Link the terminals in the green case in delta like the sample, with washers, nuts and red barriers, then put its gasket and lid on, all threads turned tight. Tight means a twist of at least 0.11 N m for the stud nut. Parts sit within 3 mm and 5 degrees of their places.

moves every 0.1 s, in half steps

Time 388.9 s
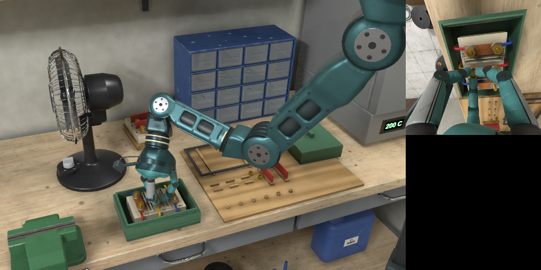C531 R473687478500600500533500595009t500488651i511506651m488507652e538639468

R500498500500620500500
R502498500502626500500t500506498i492495496m509495495
R502498500502626500500t500502499i497498498m503498498
R500498498502610502500t500500499i500500499m499500500
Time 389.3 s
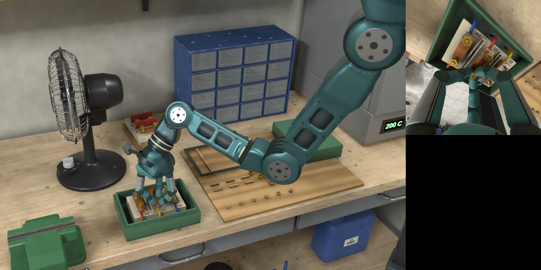C531 R473687478501600500593499536010t500487652i511507651m488507652e549645462

R500498498500526502500t500499499i501500499m499501500
R500500500500436500500t500498500i501501500m499501500
R502500502500386498500t500498500m498501500
R500500502500376500500t500497501i502501501m501499500
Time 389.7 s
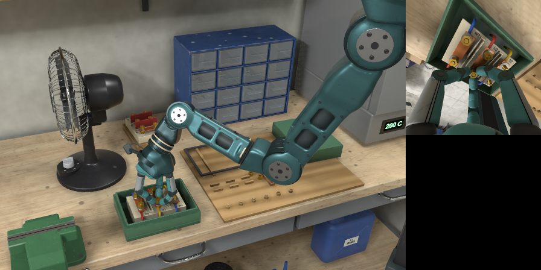C531 R473686478501600500584499554015t500485651i514508651m486508652e547644464

R498500500500374500500m503498501
R498500500498382500500t500498501
R498498500498424500500t500499500i500500501m500500499
R500498500498478502500t500505498i493496497m507496496
